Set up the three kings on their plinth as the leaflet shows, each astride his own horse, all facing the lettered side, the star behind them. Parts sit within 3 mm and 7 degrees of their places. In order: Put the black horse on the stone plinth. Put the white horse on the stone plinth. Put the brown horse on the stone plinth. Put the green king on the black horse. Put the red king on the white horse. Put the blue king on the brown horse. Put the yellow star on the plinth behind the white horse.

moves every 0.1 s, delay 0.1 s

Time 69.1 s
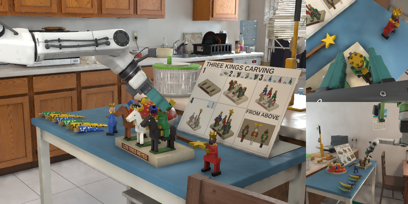C511 R508559526570572504507499400042e398509479

R495486500
R493474498500500500508
R500469490500501500500
R513472481500502500500
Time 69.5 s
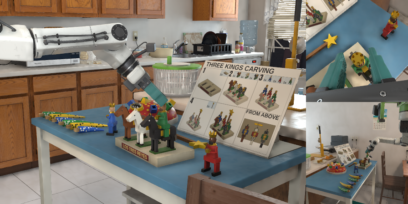C511 R507553526570572504507499400042e397507477

R530487472500504500500
R543502466501506499500
R548512463501507499500
R547515464500507499500
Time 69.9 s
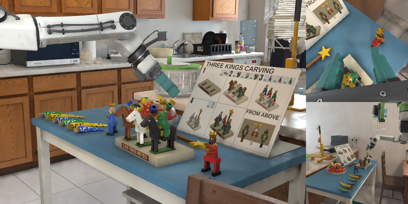C511 R518548515570571501501500400050e402502479

R540519470499506499500
R531522476500505499500
R520522484500504499500
R511519491
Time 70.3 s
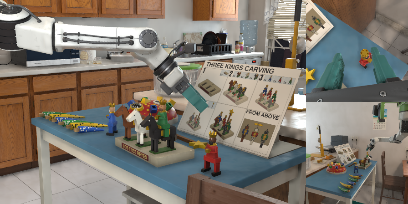C511 R535555502570571495493500400050e413501490

R505511496
hold
R500501499
hold
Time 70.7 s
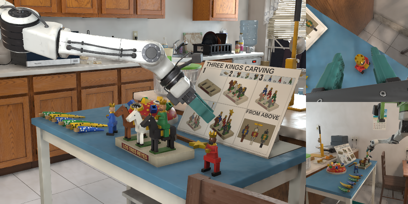C511 R538560499570571494491500400050e416502494

hold
hold
R501506501
R503513500
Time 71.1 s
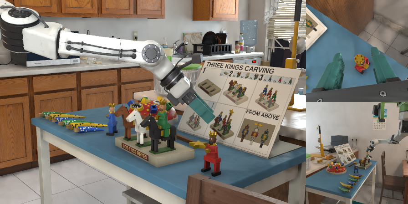C511 R538561499570571494491500400050e416502494

R505519501
R506521500500501500500
R505521500
R504519499500500500460
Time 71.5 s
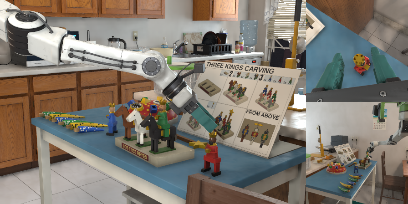C511 R540568499570571493490500400050e419505500

R503515499500500500460
R503511500500500500460
R501505500500500500460
R500501500500500500462
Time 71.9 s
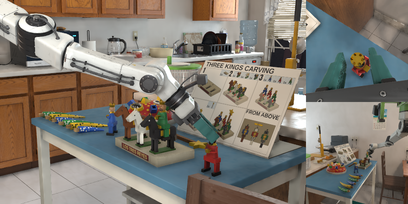C511 R542575499570571494491500400033e422506509

hold
hold
hold
hold
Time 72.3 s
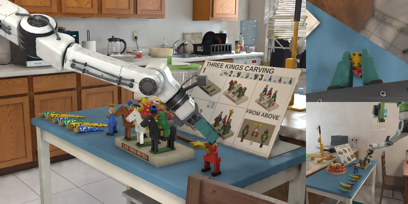C511 R542575499570571493490500400020e422506509

R500486500
R500471500
R499456500
R498448502500501500500
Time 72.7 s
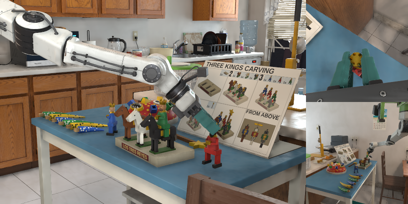C511 R542567499570571493490500400020e421504504

R498441501
R497439502500501500500
R493439506500502501500
R487442513
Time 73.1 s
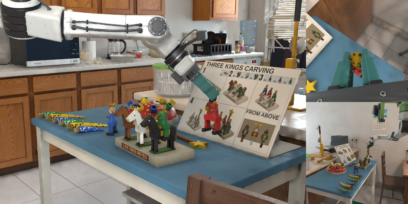C511 R541543500570571492488500401020e418494492

R478450522500502500500
R469461531
R461474538500502500500
R457485541500502501500
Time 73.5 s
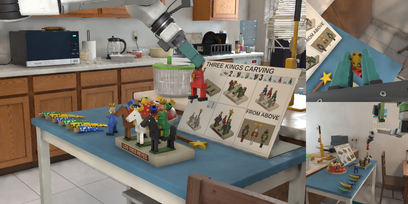C511 R530524510570570490486500401020e414484483

R456495543
R456501543500501501500
R456508543500502501500
R458515541
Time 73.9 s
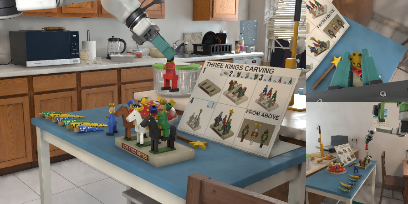C511 R511522528570571488483499401020e410483479

R466529534500502500500
R475541526
R485545516
R492541507500501501500
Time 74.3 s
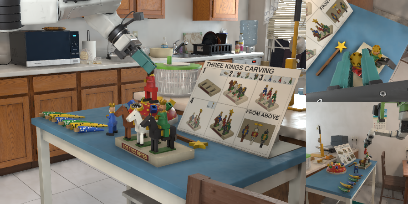C511 R498536541569571486481499402020e410490481

R497533503
R499524502
R499512501
R499503500
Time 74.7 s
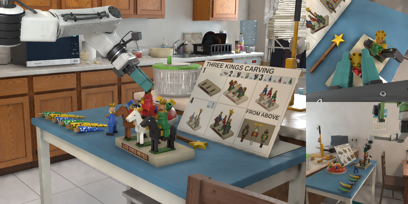C511 R497548542569571486480499402019e409499483

R500500500
R500500500
hold
R500500500
R500502500
R500504500
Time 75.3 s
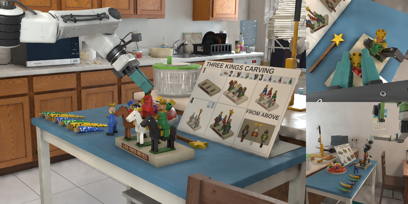C511 R497549542569571486480499402019e408499483

R500505500
R500505500
R500504500
R500504500
